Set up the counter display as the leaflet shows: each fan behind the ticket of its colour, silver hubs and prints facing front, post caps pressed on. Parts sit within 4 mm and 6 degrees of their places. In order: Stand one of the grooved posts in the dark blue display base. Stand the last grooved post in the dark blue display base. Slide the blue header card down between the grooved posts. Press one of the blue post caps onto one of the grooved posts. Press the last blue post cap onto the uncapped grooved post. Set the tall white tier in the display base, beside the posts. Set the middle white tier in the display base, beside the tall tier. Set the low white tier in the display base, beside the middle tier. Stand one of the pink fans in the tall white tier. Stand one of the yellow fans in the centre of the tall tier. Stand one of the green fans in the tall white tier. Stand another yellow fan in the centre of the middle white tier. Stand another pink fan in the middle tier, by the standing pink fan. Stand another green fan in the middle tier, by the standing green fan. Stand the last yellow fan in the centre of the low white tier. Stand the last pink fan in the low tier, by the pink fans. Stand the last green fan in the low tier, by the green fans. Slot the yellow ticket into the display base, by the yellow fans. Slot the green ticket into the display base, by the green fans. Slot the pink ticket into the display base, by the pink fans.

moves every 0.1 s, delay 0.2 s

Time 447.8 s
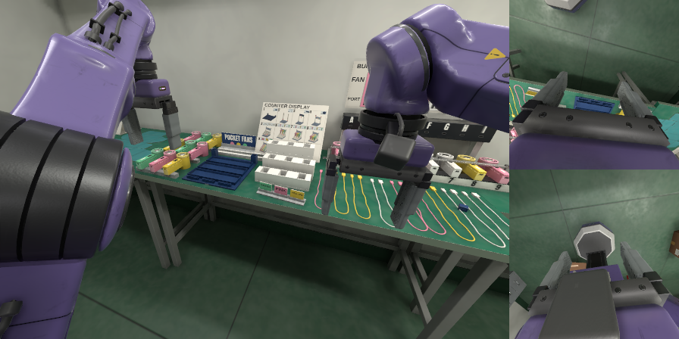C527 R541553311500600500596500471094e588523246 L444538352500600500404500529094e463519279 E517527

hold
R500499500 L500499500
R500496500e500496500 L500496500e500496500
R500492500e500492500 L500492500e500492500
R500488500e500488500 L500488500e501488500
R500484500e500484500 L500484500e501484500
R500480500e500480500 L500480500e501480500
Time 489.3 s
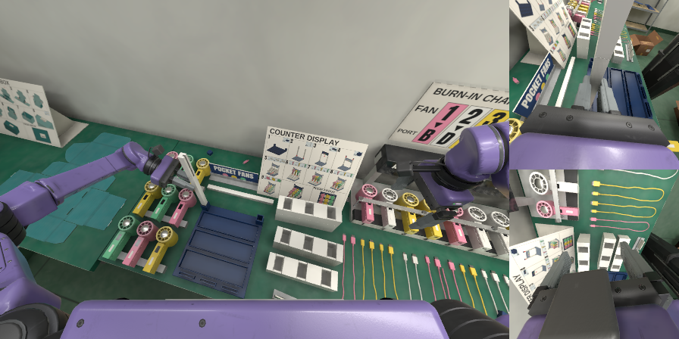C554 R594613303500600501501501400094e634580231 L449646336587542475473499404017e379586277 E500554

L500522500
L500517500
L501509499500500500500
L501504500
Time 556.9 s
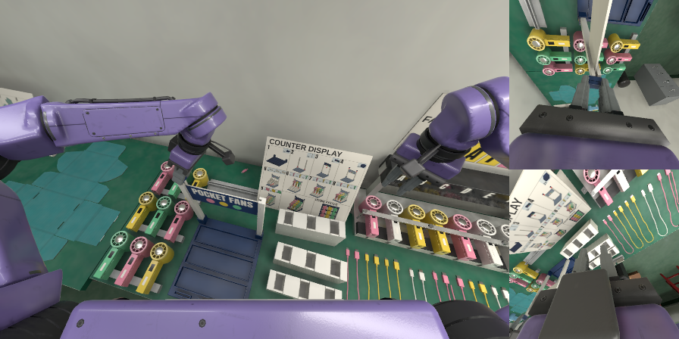C554 R582600309500600500571500430024e633567246 L449611322454589491473477407022e398549293 E500554

L502501497512500507500
L502502498512500507500
L501503498512500507500
L500505499511500506500
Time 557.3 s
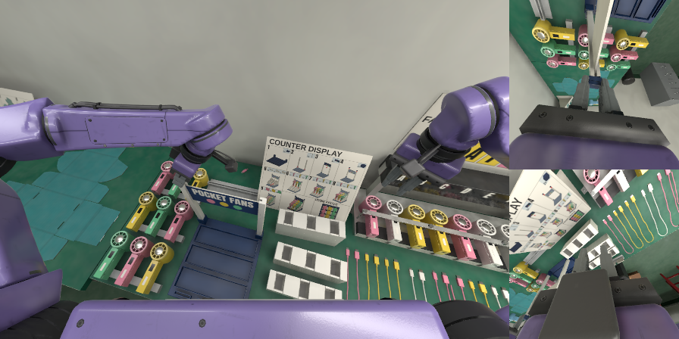C554 R582600309500600500571500430024e633567246 L450611321448586503474487404022e400547293 E500554

L499506501509500505500
L498507503
L497508504
L497508504
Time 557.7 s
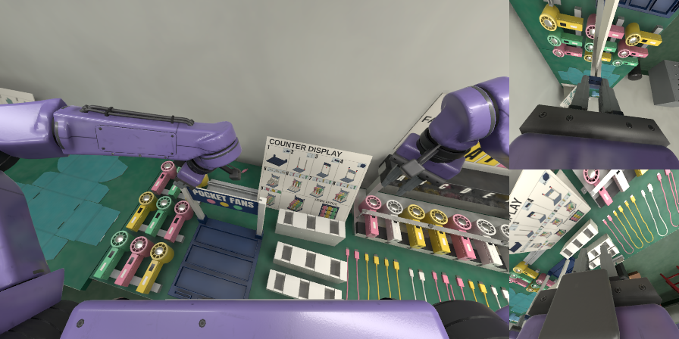C554 R582601310500600500571500430024e633567247 L450612321440578515475499403022e404545295 E500554

hold
hold
hold
L498504501
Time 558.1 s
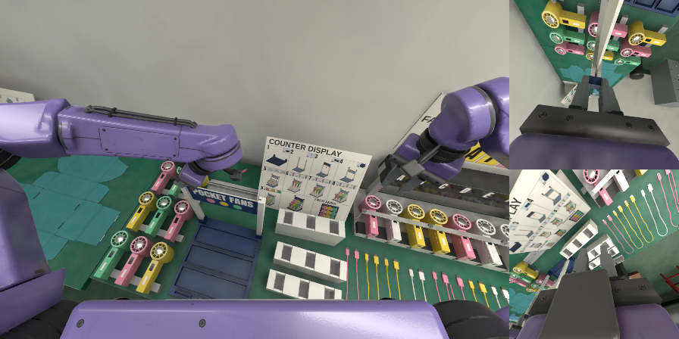C554 R582601310500600500571500430024e633568247 L450612321439578516475500403022e404545295 E500554

L498500501
L498495502
L498491502499500498500
L498491501495500496500
L499494501489500494500
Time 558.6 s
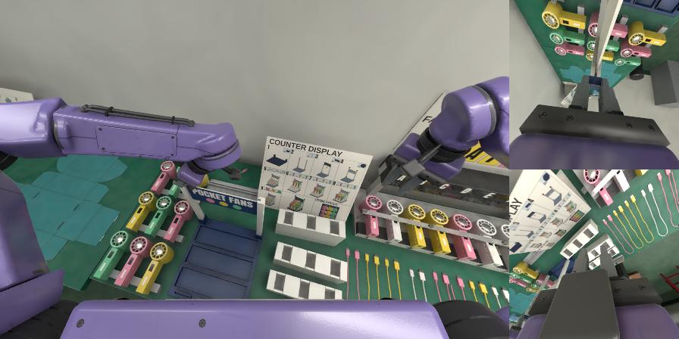C554 R582600309500600500571500430024e633567246 L449611321441579515474500403022e404544294 E500554

L498497503485500492500
L497499504484500491500
L497500504484500490500
L498499503485500491500e492510499
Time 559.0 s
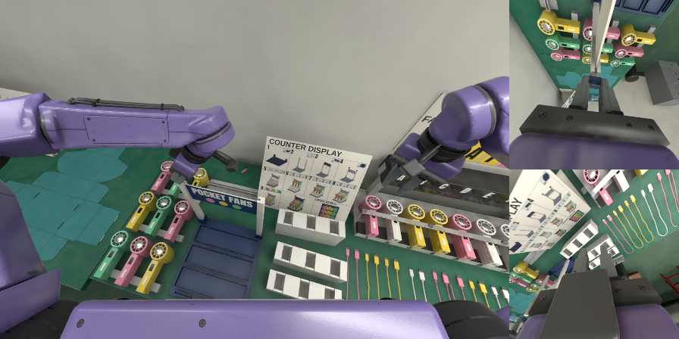C554 R582600309500600500571500430024e633567247 L449609322447584505474489404022e401545293 E500554

L499498502489500494500
hold
hold
hold
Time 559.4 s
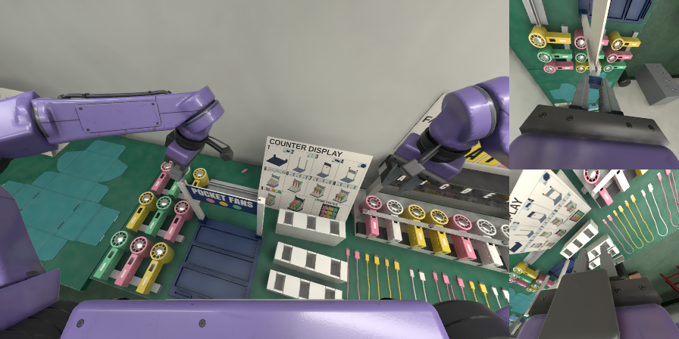C554 R582600309500600500571500430024e633567246 L448608323455589490472476407022e398548292 E500554

hold
L499504501
L499508502
L499509502
L500506501
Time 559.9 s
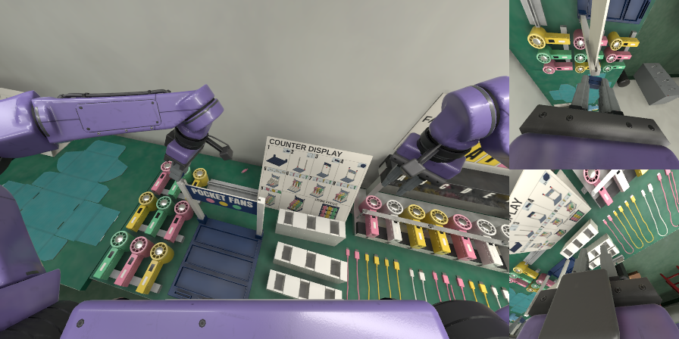C554 R582600309500600500571500430024e633567246 L448609323455589490472476407022e398548292 E500554

L503503498
L506502495
L506501493501500500500
L503500492503500502500
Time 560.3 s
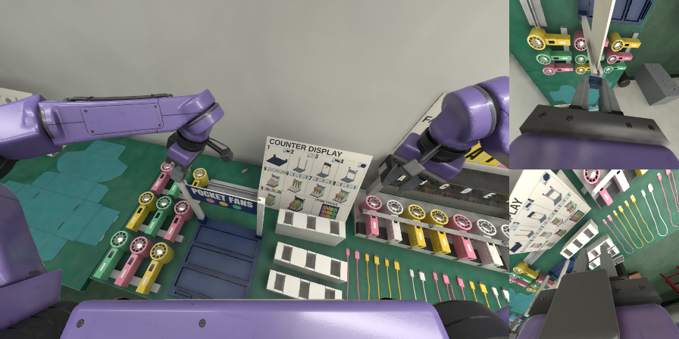C554 R582600309500600500571500430024e633567246 L449611323455589490472476407022e399549293 E500554

L501500493507500504500
L501500495510500505500
L502501496511500506500
L502501497511500507500
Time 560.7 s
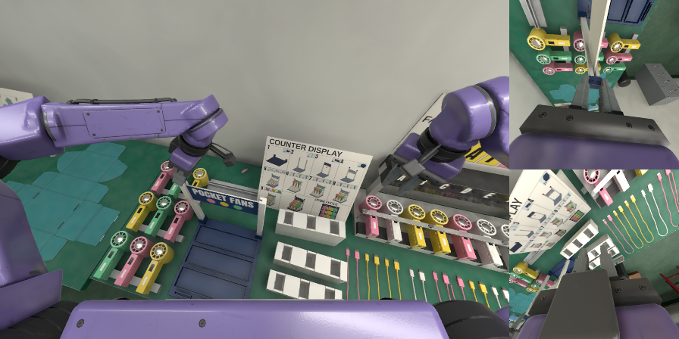C554 R582600309500600500571500430024e633567246 L450611321452588495473480406022e399548293 E500554

L502502498512500507500
L501502498512500507500
L500503500511500506500
L499504502509500505500
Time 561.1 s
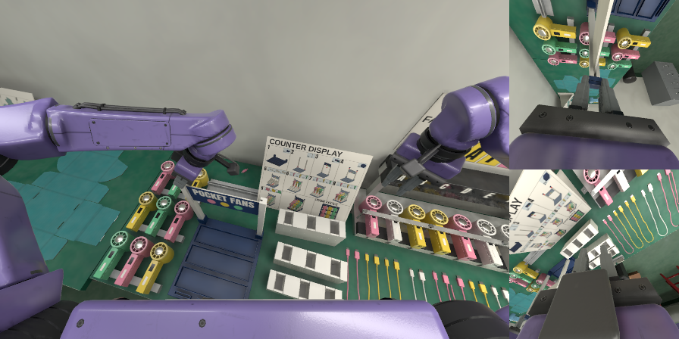C554 R582600309500600500571500430024e633567246 L450612320446584505474490404022e401547294 E500554

L498505504
L498504504
hold
hold
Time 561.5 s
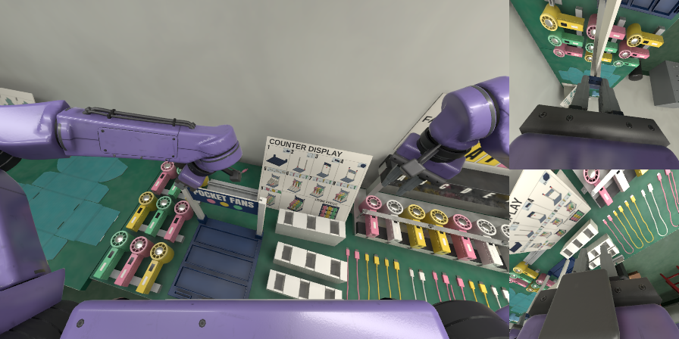C554 R582600309500600500571500430024e633567246 L450613321441579515474499403022e404546295 E500554

hold
L500505500
L500508500
L499510500
L498512500
